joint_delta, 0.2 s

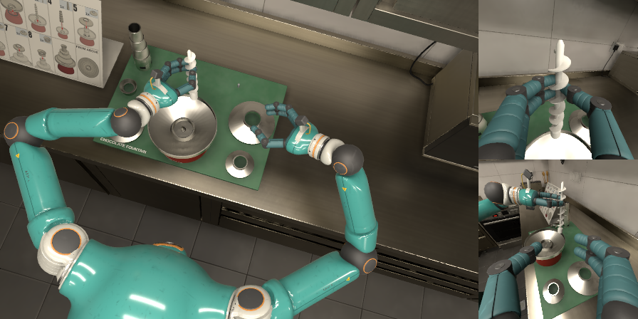R joints 79 67 -7 105 -68 68 -107, 529 -125 1176, 30 89 -34, 95 -32 0, 49, tips 0 -34 146, 12 33 146, -12 33 146. L joints 93 69 -40 125 -146 65 -21, 617 107 1155, 92 -34 -18, -33 -94 10, 3, tips 0 10 145, 12 -10 146, -12 -10 146. Torso joints 392. Base. Camera 84 -125 2090, 33 3 -94, 30 -95 8

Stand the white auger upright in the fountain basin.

R501500500500500500501501t500500500i500500500m500500500 L456528506527474432471497t500477488i500519491m500520490
